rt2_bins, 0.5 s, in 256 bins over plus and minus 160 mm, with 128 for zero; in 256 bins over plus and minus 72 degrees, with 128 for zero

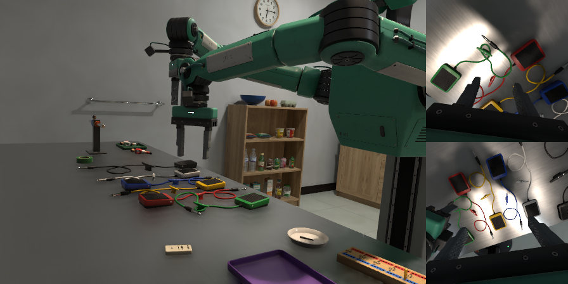R 665 -197 268, 0 0 -100, 0 -100 0, 110. L 660 -43 138, 0 1 -100, 78 -62 0, 60. Camera 898 759 277, -34 -93 -13, -94 34 5

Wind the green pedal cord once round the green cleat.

1 128 128 128 128 128 128 0 128 128 128 128 128 128 116
